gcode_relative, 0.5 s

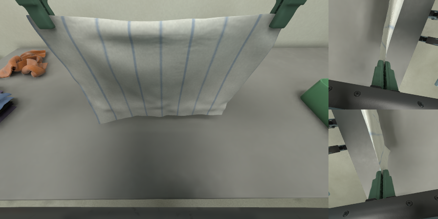R 455 -175 312, 0 0 -100, 100 1 0, 3. L 450 180 312, 0 -1 -100, -100 -1 0, 2. Base. Head 0 52. Camera 228 0 372, 62 0 -78, 0 -100 0

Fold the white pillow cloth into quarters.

T1 G91 G1 X0.0 Y0.0 Z0.0 A0.0 B0.0 C0.0 S0.0
T2 G91 G1 X0.0 Y0.0 Z0.0 A0.0 B0.0 C0.0 S0.0
